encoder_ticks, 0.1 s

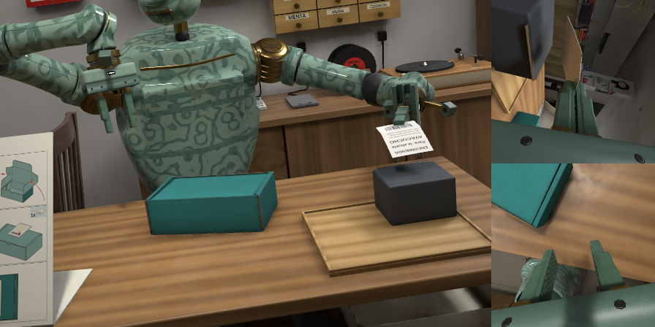R joints 152 53 -113 116 -99 102 16, 482 -236 1042, 20 4 -98, 18 -98 0, 40. L joints 71 52 -47 81 -66 30 28, 735 271 989, 76 -64 -9, 7 -7 100, 0. Torso joints 195. Base. Camera 1817 -371 1300, -92 27 -28, 32 94 -13
3781,2650,759,3366,917,3207,2234,40,2854,2639,1509,2970,1300,2389,2369,0,195,0,0,2048

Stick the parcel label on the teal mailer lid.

3765,2621,761,3333,921,3205,2256,40,2854,2643,1495,2995,1291,2369,2397,0,195,0,0,2048
